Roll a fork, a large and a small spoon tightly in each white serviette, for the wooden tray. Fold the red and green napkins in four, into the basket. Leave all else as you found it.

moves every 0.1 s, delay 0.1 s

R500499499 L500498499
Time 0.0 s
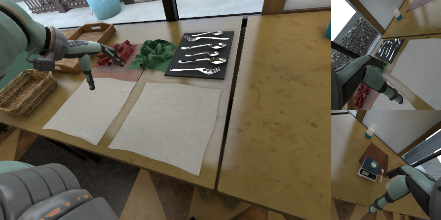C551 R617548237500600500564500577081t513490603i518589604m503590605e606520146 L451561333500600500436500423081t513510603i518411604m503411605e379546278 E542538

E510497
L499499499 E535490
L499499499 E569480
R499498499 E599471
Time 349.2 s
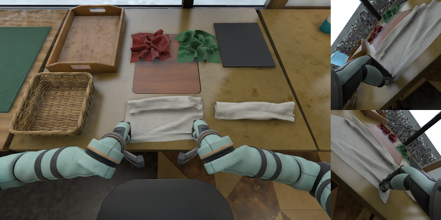C562 R532633296500600503499497600000t513539605i519543606m504538605e604607259 L475632293500600503501503400000t512469605i515459605m504460605e402601258 E500552

hold
R500497499498500500500 L499499499498500500500
R499495499497501500500 L499497499497500499500
R499493500497501500500m500495497 L500494500497500499500
R500492500 L500492500498500500500
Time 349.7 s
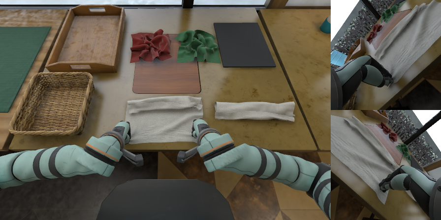C562 R532631296500600499499501600000t513539605i519543606m504538606e602608258 L475631293501600499501499400000t512470605i515459605m504460605e402600258 E500552

R500492500499500500500 L500492501
R500492501499500500500 L500492501499500500500
R500492502499500500500t500501500i498499500m500502500 L500492501498500500500
R500493501498500500500t500498500m500504500 L500493501
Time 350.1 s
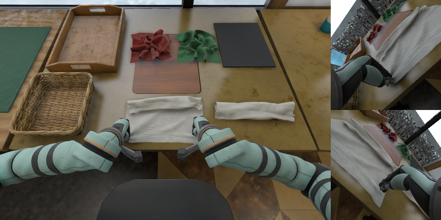C562 R532628296500600497499503600000t513539605i519543606m504538605e600609258 L474628294500600497501497400000t512470605i515459605m504460605e402600259 E500552

hold
R500498499 L501498500
hold
Rt500502499i500496499
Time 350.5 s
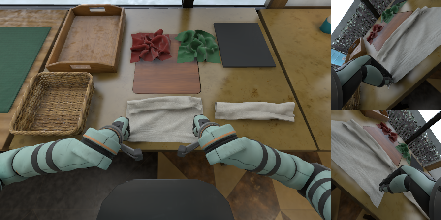C562 R532627296500600496499504600000t513536605i518544606m504541605e599609258 L475628294500600497501497400000t512470605i515459605m504460605e403600259 E500552

Rm499500500
Ri500497499
Rt500501499
hold
Ri500499500m501500500 L500498499
Rt501503499
Rt501504499i500499500
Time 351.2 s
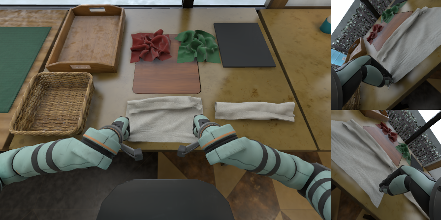C562 R532627296500600496499504600000t512535605i518543606m504541605e599609258 L475627294500600497501497400000t512470605i515459605m504460605e403600259 E500552

Rt501504499i500498499 L500499499
Rt500504499
hold
R500499500501500500500t500500499i500503500m500503500
R500500500t500491500i501512502m499512501
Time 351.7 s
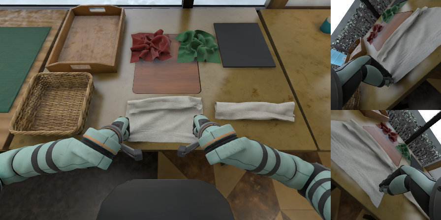C562 R532627296500600496499504600000t512535605i518541605m504541605e600609258 L475628294500600497501497400000t512470605i515459605m504460605e403600259 E500552

R500500500t500482500i501519502m499522502
R500500500501500500500t501482500i500521501m500515500
R500501500i499515499m500511499
R500501500501500500500i499508498
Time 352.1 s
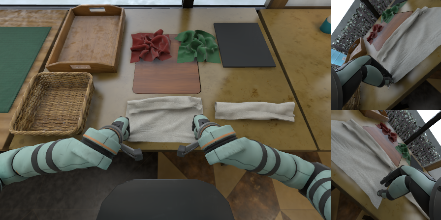C562 R532628297500600498499502600028t512519605i519559607m503559606e600609259 L475628294500600497501497400000t512470605i515459605m504460605e403600259 E500552

R500500501
R500500501501500500500
R500500500
R499501500501500500500
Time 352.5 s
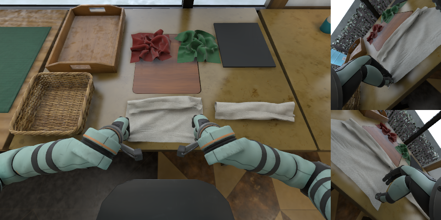C562 R532629298500600499499501600035t512515604i518564605m503563605e601608259 L475628294500600497501497400000t512470605i515459605m504460605e403600259 E500552

hold
hold
R499501498
R498503496
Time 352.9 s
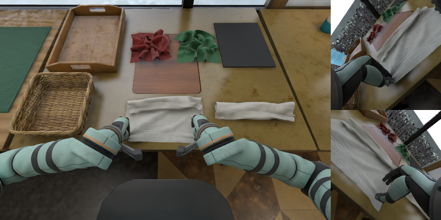C562 R531629298500600499499501600036t512515604i518564605m503563605e601608259 L475628294500600497501497400000t512470605i515459605m504460605e403600259 E500552

R498503496
R497503496
R498503497
R500503499
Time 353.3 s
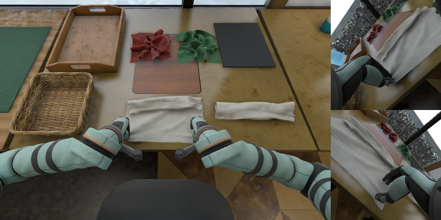C562 R530631296501600499499501600036t512515604i518564605m503563605e600609258 L475628294500600497501497400000t512470605i515459605m504460605e403600259 E500552

R500502500
R500502499
R500501499e503497504
hold
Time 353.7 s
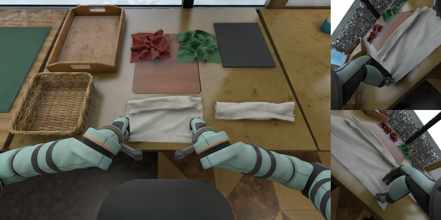C562 R530633297500600500500500600036t512515604i518564605m503563605e601608259 L475628294500600497501497400000t512470605i515459605m504460605e403600259 E500552

R500501499500500500500i500499500
Rt501501500
Rm501501500
hold
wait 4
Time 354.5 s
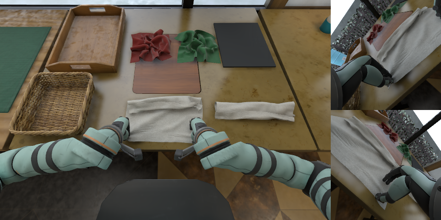C562 R530633297500600500499500600036t512515604i518563605m504563605e601608259 L475628294500600497501497400000t512470605i515459605m504460605e403600260 E500552

hold
Rt501505500i500495500m499496500
Rt500505500
Ri500495500m500496500
Rt500504500i500495500m500496500
R501502499t500504500i500495500m500496500
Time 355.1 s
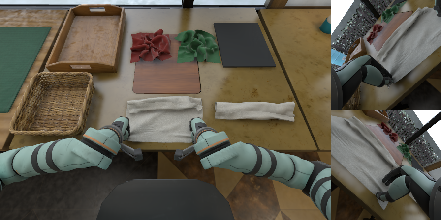C562 R530633297500600500499500600027t512519604i518559605m503559605e601608259 L475628294500600497501497400000t512470605i515459605m504460605e403600260 E500552

Rt500504500i500495500m500496500
R501501499t500504500i500495500m500495500
Rt500504500i500495500
Rt500504500i500494500m500495500
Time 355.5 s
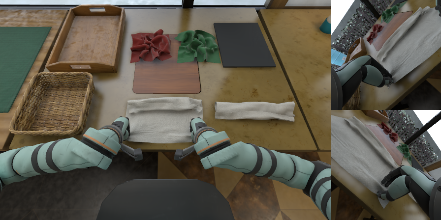C562 R530633297500600500499500600018t513523605i518553606m503553605e601608259 L475628294500600497501497400000t512470605i515459605m504460605e403600260 E500552

Rt500505500i500494500m500495500
Rt500505500i500494500m500495500
Rt500505500i500494500m500495500
Rt500505500i500494500m500495500
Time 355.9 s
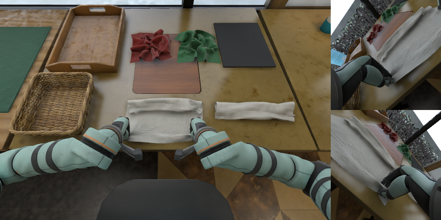C562 R530632297500600500499500600007t513528605i518547606m503548605e601608259 L475628294500600497501497400000t512470605i515459605m504460605e403600260 E500552

Rt500505500i500493499m500495500
Rt500505500i500493498m500495500
Rt500505500m500495500
Rt500501500i500497499m500494500
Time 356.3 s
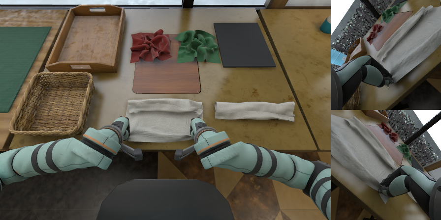C562 R530632297500600500499500600000t512531605i519543606m503543606e601608259 L475628294500600497501497400000t512470605i515459605m504460605e403600260 E500552

Rt501506498i499495498m500498499
Rt501512496i498491497m500497498
Rt502518494i498488495m501496497
hold
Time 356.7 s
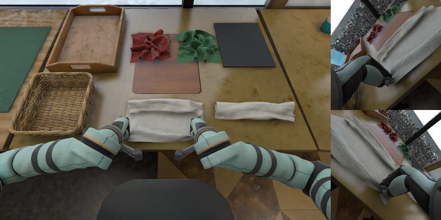C562 R530632297500600500499500600000t512531605i518542606m503542606e601608259 L475628294500600497501497400000t512470605i515459605m504460605e403600260 E500552

Rt502517494i498488495
Rt502517494m500494497
hold
hold
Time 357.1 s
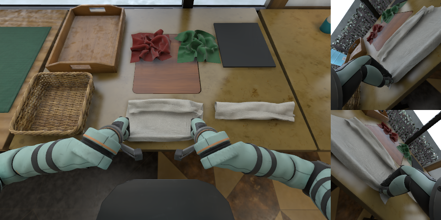C562 R530632297500600500499500600000t511532605i515542605m503542606e601608259 L475628294500600497501497400000t512470605i515459605m504460605e403600260 E500552

hold
R501502499
hold
hold
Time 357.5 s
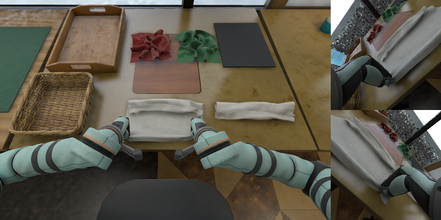C562 R530633297500600500499500600000t510532605i515542605m503542606e601608259 L475628294500600497501497400000t512470605i515459605m504460605e403600260 E500552

hold
hold
hold
R501499499
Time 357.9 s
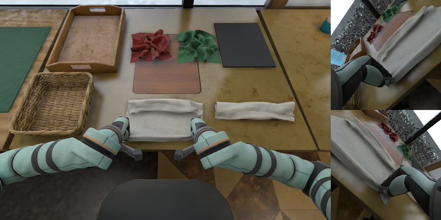C562 R530633297500600500499500600000t510532605i515542605m503542606e601608259 L475628294500600497501497400000t512470605i515459605m504460605e403600260 E500552

R502496499
R501494499500499500500
R500492499
R500492500499500500500
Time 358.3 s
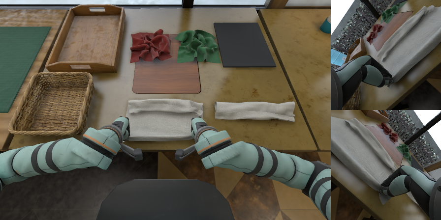C562 R530631297500600499498501600000t510531605i515542605m503542606e601608259 L474627294500600497501497400000t512470605i515459605m504460605e403600259 E500552

R500492500498500500500
R500492500
R500493500499500500500
R501496500
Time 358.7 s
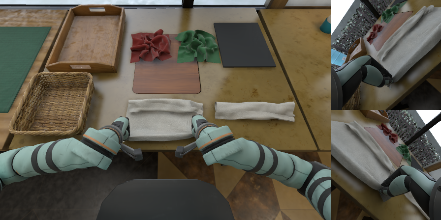C562 R530628297500600497498503600000t510531605i515542605m503542606e599609259 L475627294500600497501497400000t512470605i515459605m504460605e403600259 E500552

hold
R500498499
hold
hold
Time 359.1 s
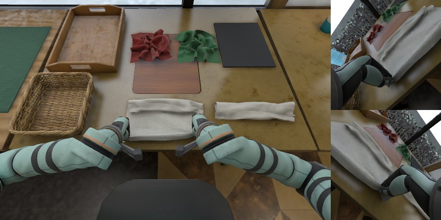C562 R530627297500600497499503600000t510531605i515542605m503542606e599609259 L475627294500600497501497400000t512470605i515460605m504460605e403600259 E500552

R500494503498500500500 L500494503498500500500
R501490507496500500500 L500489508496500500500
R501488509496500500500e493499509 L501488509496500500500
R501488509497500500500e493499510 L501488509497500500500
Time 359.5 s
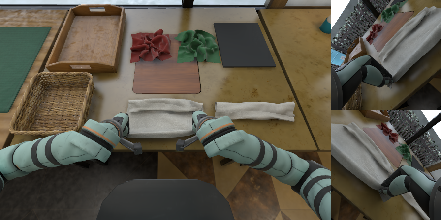C562 R531624300500600492499508600000t510531605i515542605m503542606e596610261 L475624297501600492501492400000t512470605i515460605m504460605e404600263 E500552

R500488509497501500500e491500509 L500488509497500500500
R500488508496500500500 L500488509496500500500
R500487509496500500500 L500488511496500500500
R501488511496500500500e498491519 L500489512495500500500
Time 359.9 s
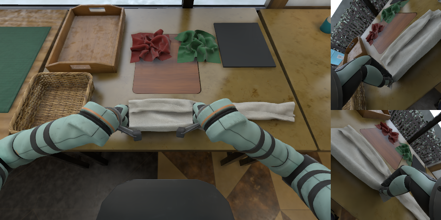C562 R531620304500599486499514599000t510531605i515542605m503542606e592609265 L475620301501599487501487401000t512470605i515460605m504460605e405597268 E500552

R500489512495500500500e506482526 L500489513495500501500
R500490513495500500500e509476528 L500489513495500500500
R500489513495500500500e509474527 L500489513495500500500
R501489512495500500500e508475524 L500490513495500500500
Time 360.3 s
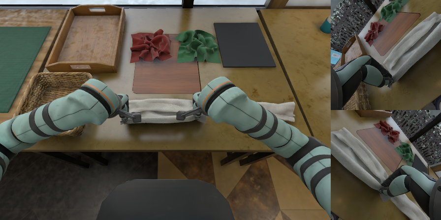C562 R530616309500598479499521598000t510531605i515542605m503542606e595600277 L474615307500598478501478402000t512470605i515460605m504460605e406592274 E500552

R501491511495500500500e505480518 L500492513495500500500
R500494512495500500500e502486513 L500494512495500500500
R500495512495500500500e500489511 L500495512496500500500
R500495512496500500500e500489510 L500495512496500500500
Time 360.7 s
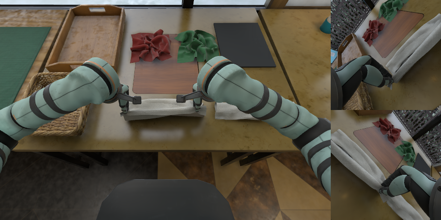C562 R530613315501596471499529596000t510531605i515542605m503542606e596592284 L474613313500596471501471404000t512470605i515460605m504460605e408588279 E500552

R500495512496500500500e500489510 L501495512496500500500
R500495511496500501500e500490509 L501495511496500500500
R500497506 L500497506
hold
